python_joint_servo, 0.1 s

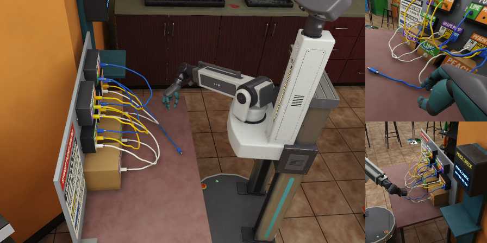R joints 49 74 25 42 -82 -80, 439 -246 880, -11 27 -96, 89 45 3, 22, tips 15 29 122, 24 66 123, 7 66 123, -9 31 78, -18 32 70. Torso joints 707. Base. Camera 389 1241 2095, -1 -75 -66, -100 -4 6
arm.servo_j([0.852, 1.283, 0.025, 0.734, -1.430, -1.390])
arm.gripper.move(0.022)
arm.move_thumb(0.015, 0.029, 0.122)
arm.move_index(0.024, 0.066, 0.123)
arm.move_middle(0.007, 0.066, 0.123)
arm.move_ring(-0.009, 0.031, 0.078)
arm.move_little(-0.018, 0.032, 0.070)
torso.move(0.707)
base.move(0.000, 0.000, 0.000)

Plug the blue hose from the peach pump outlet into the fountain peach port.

arm.servo_j([0.852, 1.283, 0.025, 0.734, -1.430, -1.389])
arm.move_middle(0.006, 0.066, 0.123)
arm.move_ring(-0.009, 0.031, 0.077)
arm.move_little(-0.018, 0.032, 0.071)
base.move(-0.003, 0.008, 0.000)
